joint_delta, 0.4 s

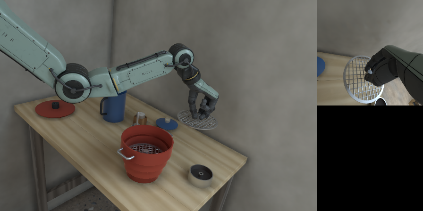R joints 41 41 73 1 -76 -1, 658 -477 165, 1 -1 -100, 76 -64 1, 4, tips 19 45 148, 31 68 150, 8 67 149, -14 51 68. Torso joints 657. Base. Camera -172 -747 589, 79 43 -43, 53 -84 14

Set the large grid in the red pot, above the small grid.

R534413723500360503496t501509497i499494498m500497499r500500499
